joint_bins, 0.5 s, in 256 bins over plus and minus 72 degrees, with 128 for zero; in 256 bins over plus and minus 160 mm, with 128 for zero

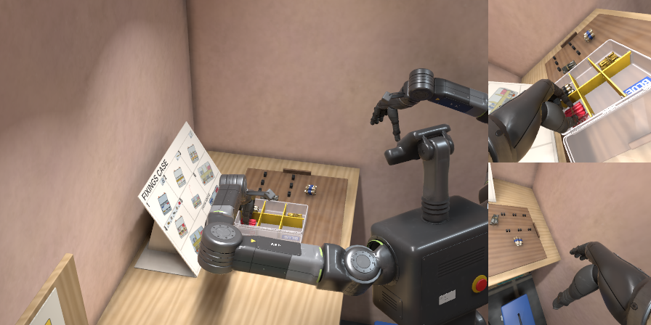R joints 136 46 -84 106 -91 94 -121, 501 -180 275, 0 0 -100, 100 0 0, 96, tips 15 -12 123, 21 106 124, 4 106 125, -13 107 122, -28 104 102. L joints 128 63 -119 101 105 -45 -8, 554 272 47, 0 0 -100, -76 65 0, 9, tips 15 -28 124, 15 -62 125, 6 -44 70, -10 -41 63, -21 -40 56. Torso joints 150. Camera -765 920 1221, 75 -36 -55, -44 -90 -1

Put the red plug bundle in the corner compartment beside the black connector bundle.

128 128 128 128 128 128 128 255 128 128 128 128 128 128 128 128 128 128 128 128 128 128 128 128 128 128 128 128 128 128 42 128 134 128 128 122 128 128 128 128 128 128 128 128 128 128 128
